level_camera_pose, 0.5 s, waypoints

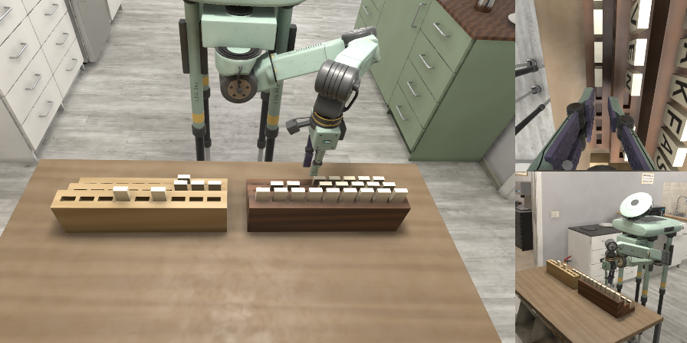R 182 626 596, 0 100 0, 5 0 -100, 18. Base. Camera 742, 5 74 67, 100 -7 0
R545656399500600500505500400018 B500500500

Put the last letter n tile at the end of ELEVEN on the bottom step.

R501646389500600500505500400018
